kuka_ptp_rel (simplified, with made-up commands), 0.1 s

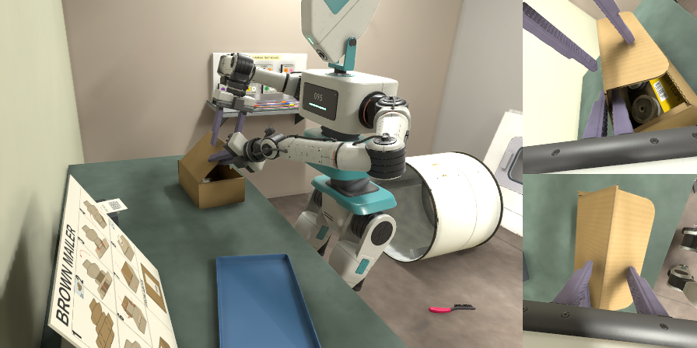R joints 104 25 -86 104 -88 94 -12, 460 -66 177, 24 0 -97, -97 -1 -24, 62. L joints 81 49 -93 113 85 -17 -57, 510 -16 141, 38 -84 -39, -69 3 -73, 9. Torso joints 348. Base. Camera 883 1075 554, -41 -83 -37, -90 43 4

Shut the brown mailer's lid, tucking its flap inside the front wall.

R: PTP_REL {A1 -0.63, A2 -0.13, A3 -0.70, A4 -0.12, A5 -1.45, A6 -0.83, A7 -0.03}
R: GRIP(62.4)
L: PTP_REL {A1 -0.32, A2 0.25, A3 -0.17, A4 0.51, A5 -2.58, A6 0.62, A7 1.24}
L: GRIP(0.7)
